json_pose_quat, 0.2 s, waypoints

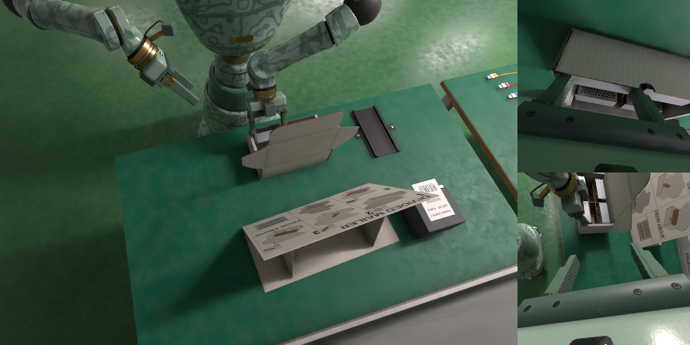R 449 -215 1098, 34 58 -74, 89 4 45, 80. L 481 -9 872, 51 0 -86, -2 100 -1, 85. Base. Camera 989 -214 1737, -40 14 -90, 28 96 3
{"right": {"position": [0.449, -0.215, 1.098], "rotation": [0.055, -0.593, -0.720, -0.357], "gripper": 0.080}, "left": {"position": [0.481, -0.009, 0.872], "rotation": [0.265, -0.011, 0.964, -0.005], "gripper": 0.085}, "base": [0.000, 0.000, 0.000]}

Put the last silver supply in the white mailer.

{"right": {"position": [0.450, -0.214, 1.098]}, "left": {"position": [0.481, -0.010, 0.873], "rotation": [0.266, -0.011, 0.964, -0.005], "gripper": 0.100}}
